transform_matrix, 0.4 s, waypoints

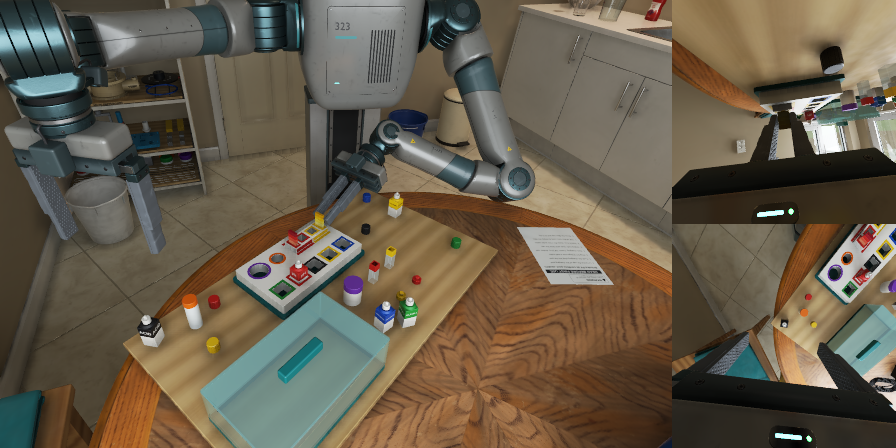R 647 -480 1014, 0 0 -100, 35 94 0, 128. L 402 -139 835, 58 -69 -44, 76 65 1, 21. Camera 1129 -252 1382, -78 15 -61, 17 99 3
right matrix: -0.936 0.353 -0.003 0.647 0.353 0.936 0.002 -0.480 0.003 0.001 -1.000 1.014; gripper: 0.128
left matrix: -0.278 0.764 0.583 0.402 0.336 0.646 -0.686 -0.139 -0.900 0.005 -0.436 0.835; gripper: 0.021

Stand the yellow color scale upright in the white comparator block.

left matrix: -0.275 0.765 0.583 0.402 0.329 0.644 -0.691 -0.139 -0.903 0.002 -0.429 0.833; gripper: 0.035
